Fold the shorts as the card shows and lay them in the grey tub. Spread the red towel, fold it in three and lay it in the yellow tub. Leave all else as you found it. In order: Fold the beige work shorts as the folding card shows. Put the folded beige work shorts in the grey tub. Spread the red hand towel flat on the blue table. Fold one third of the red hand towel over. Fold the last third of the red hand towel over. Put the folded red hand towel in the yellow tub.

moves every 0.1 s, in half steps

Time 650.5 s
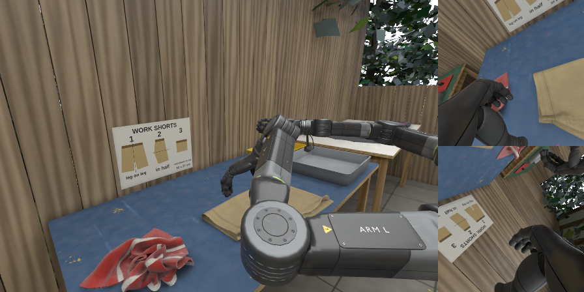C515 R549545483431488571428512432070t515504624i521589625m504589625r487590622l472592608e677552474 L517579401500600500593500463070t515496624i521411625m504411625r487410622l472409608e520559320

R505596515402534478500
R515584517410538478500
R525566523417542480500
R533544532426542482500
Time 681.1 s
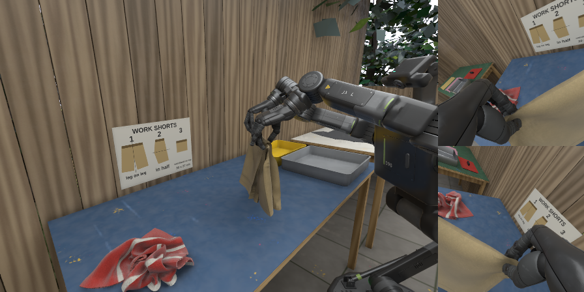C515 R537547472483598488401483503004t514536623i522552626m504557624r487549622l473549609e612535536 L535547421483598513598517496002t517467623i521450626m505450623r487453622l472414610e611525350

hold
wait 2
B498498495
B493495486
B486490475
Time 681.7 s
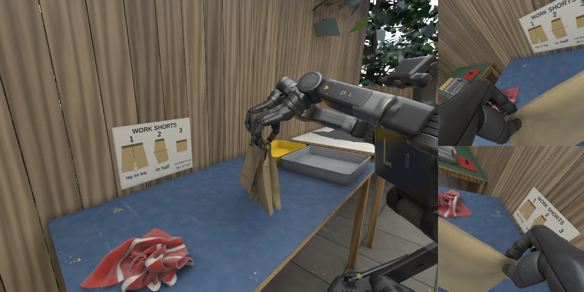C515 R538547474483598489402483505004t514536623i522552626m504557624r487549622l473549609e615535538 L535547424484598513598517495002t517467623i521450626m505450623r487453622l472414610e610525353

B480485463
B475481453
B470479444
B465476436
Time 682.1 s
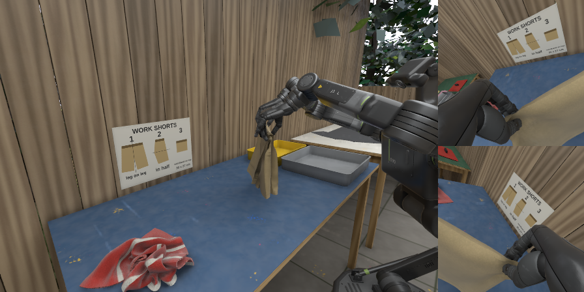C515 R555547503481598491403483518004t514536623i522552626m504557624r487549622l473549609e640535555 L546547453486598515597517481002t518467623i521450626m505450623r487453622l472414610e610525371

B462474430
B460472425
B458471422
B457471421
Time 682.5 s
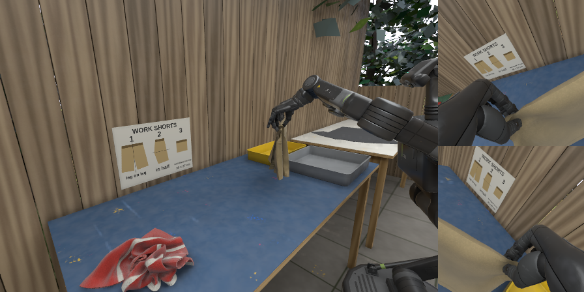C515 R590547542480598495410483539003t514536623i522552626m504557624r487549623l473549609e684535574 L570547495489598518590517461001t518467623i521450626m505451623r487453622l472414610e615525401

B457472422
B460473426
B462474430
B465476436
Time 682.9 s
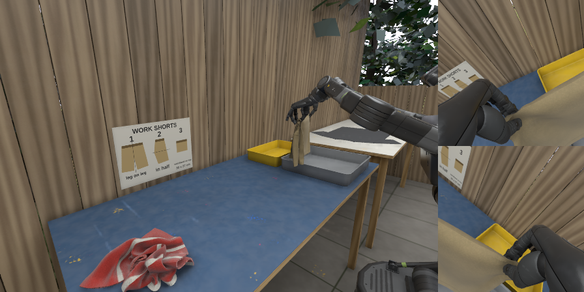C515 R630547570479598500419483557003t513536623i522552626m504557624r487549623l473549609e733535583 L600546528493598519581517443001t518467623i521450626m505451623r487453622l472414610e626525431

B469479443
B475482452
L499496496 B481485462
B486489473
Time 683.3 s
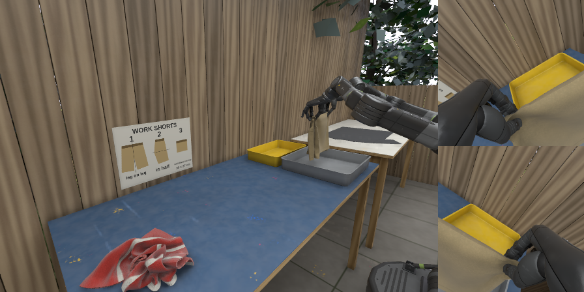C515 R667546587479598503430483570003t513537623i522552626m504557624r487549623l473549609e766535582 L631546551496598520569517430001t519467623i521450626m505451623r487453622l472414610e637525448

B492494485
hold
hold
hold
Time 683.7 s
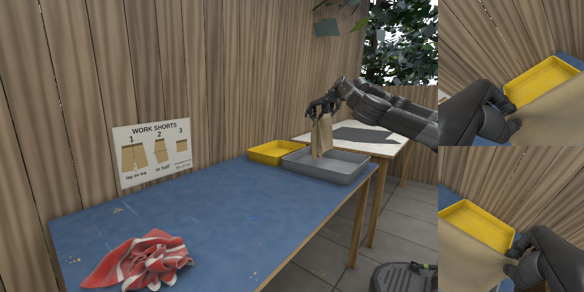C515 R672547589480598504432483572003t513537623i522552626m504558624r487549623l473549609e771535581 L635547554497598520568517428001t519467623i521450626m505451623r487453622l472414610e640525451

hold
hold
hold
hold
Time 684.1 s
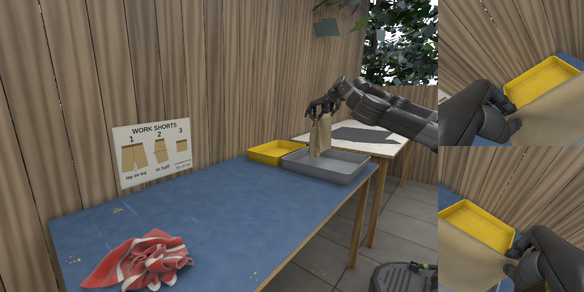C515 R673547589479598504432483572003t513537623i522552626m504558624r487549623l473549609e772535582 L636546554497598521567517428001t519467623i521450626m505451623r487453622l472414610e640525451

hold
hold
hold
hold
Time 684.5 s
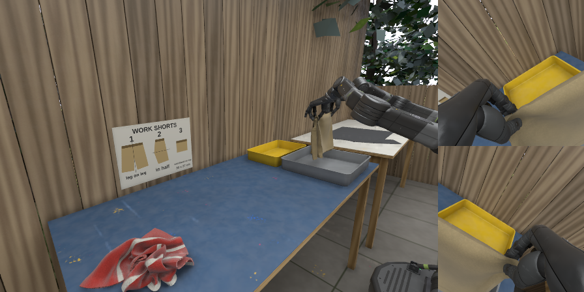C515 R672547589480598504432483572003t513537623i522552626m504558624r487549623l473549609e772535582 L635547554497598521567517428001t519467623i521450626m505451623r487453622l472414610e640525451

hold
hold
hold
hold
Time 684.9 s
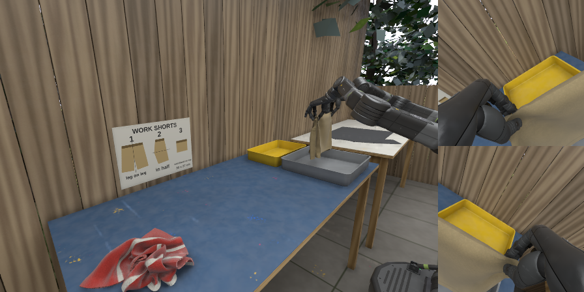C515 R673547589480598504432483572003t513537623i522552626m504558624r487549623l473549609e772535582 L636547554497598521567517428001t519467623i521450626m505451623r487453622l472414610e640525451

hold
hold
hold
hold
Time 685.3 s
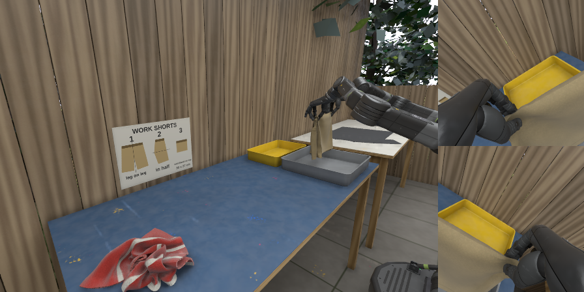C515 R673547589480598504432483572003t513537623i522552626m504558624r487549623l473549609e772535582 L636547554497598521567517428001t519467623i521450626m505451623r487453622l472414610e640525451

hold
hold
hold
hold
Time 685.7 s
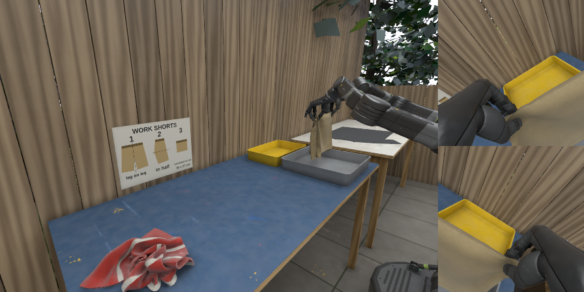C515 R672547589480598504432483572003t513537623i522552626m504558624r487549623l473549609e772535582 L635547554497598521567517428001t519467623i521450626m505451623r487453622l472414610e640525451

hold
hold
hold
hold
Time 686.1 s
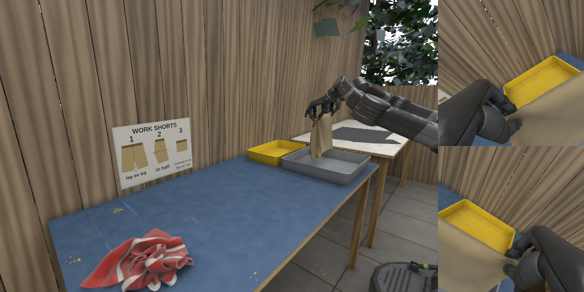C515 R672547589480598504432483572003t513537623i522552626m504558624r487549623l473549609e772535582 L635547554497598521567517428001t519467623i521450626m505451623r487453622l472414610e640525451

hold
hold
R500496500 L500496500
R499496501 L497496500
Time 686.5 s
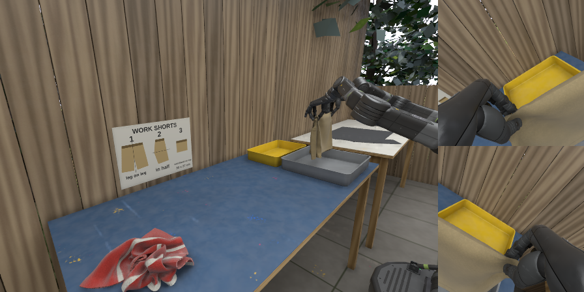C515 R672547589480598504432483572003t513537623i522552626m504558624r487549623l473549609e771535582 L635547554497598521567517428001t519467623i521450626m505451623r487453622l472414610e640525451

R494496503501500501500 L494498503501500501500
R492496506 L490498504
R487498507 L487498507
R486498509501500501500 L486498509501500501500
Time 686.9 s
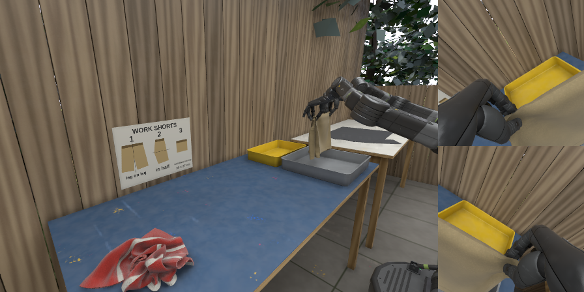C515 R670547591479598504432482571003t513537623i522552626m504558624r487549623l473549609e770535581 L633547556497598521567518428001t519467623i521450626m505451623r487453622l472414610e640526452

R485498510 L485498510
R483498512501500501500 L480498512501500501500
R479500513503500503500 L479498513503500503500
R478502515 L478502515
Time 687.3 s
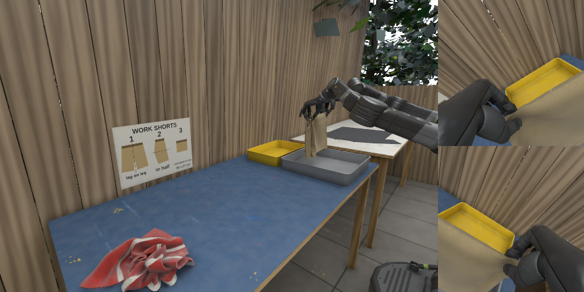C515 R666547594478597505432481571003t513537623i522552626m504558624r487549623l473549609e767536580 L629547559496597522567519429001t519466623i521450626m505451623r487453622l472414610e640527454

R478502515503502503500 L478502515503500503500
R479502513 L479502513
R480504512503500503500 L480502512503500503500
R483504512503500503500 L482504510
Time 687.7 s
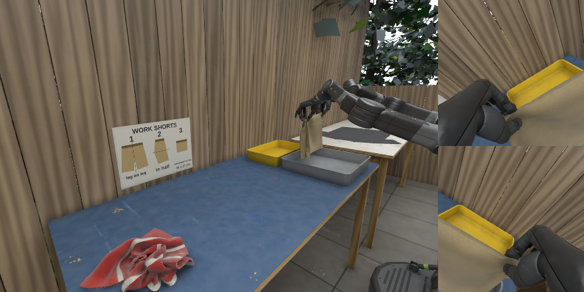C515 R661548597477597507433479571003t513537623i522552626m504558624r487549623l473549609e763536579 L624548562495597523567521429001t519466623i521450626m505451623r487453622l472414610e640529457

R483504512503500503500 L482506510503500503500
R485504510503500503500 L483506509503500503500
R485508507503500503500 L486506509503502503500
R485510507503500503500 L486508509503500503500
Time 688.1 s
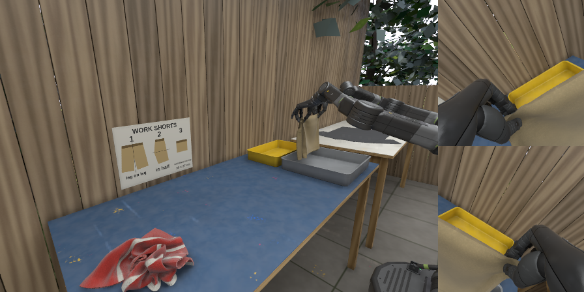C515 R657550600475596509433476571003t513537623i522552626m504558624r487549623l473549609e760538578 L620550565493596526566524429001t519466623i521450626m505451623r487453622l472414610e640531458

R486514509503500503500 L485512507503500503500e500508506
R486518509504500504500 L485518507503500503500e497506503
R487522507 L486522506504500504500
R490524504503500503500 L490524504
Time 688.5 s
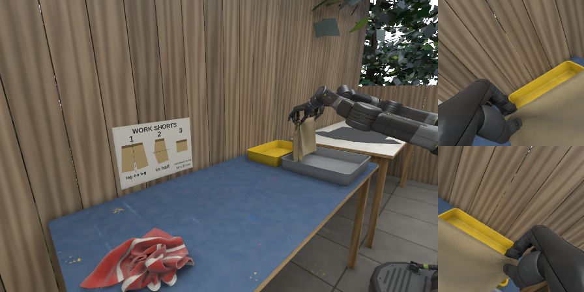C515 R653555602473596511434473570003t513537623i522552626m504558624r487549623l473549609e758540578 L616555567491596528566527430001t519466623i521450626m505451623r487453622l472414610e639533459

R493528502503500503500e496512502 L493528502503500503500
R496526502504500504500e504512504 L496528502503500503500
R500524500 L501526499503500503500
R506528497503500503500 L504528496503500503500
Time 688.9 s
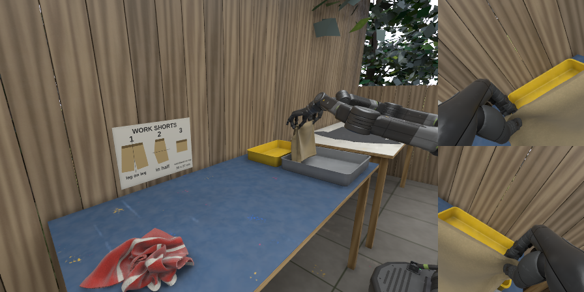C515 R651561603471595513434471570003t513537623i522552626m504558624r487549623l473549609e759543579 L615561568489595530565529430001t519466623i521450626m505451623r487453622l472414610e638536458

R508528494503500503500 L506526494503500503500
R511526491503500503500 L510526493503500503500
R514522491503500503500 L514522491503500503500
R514518491 L515518490
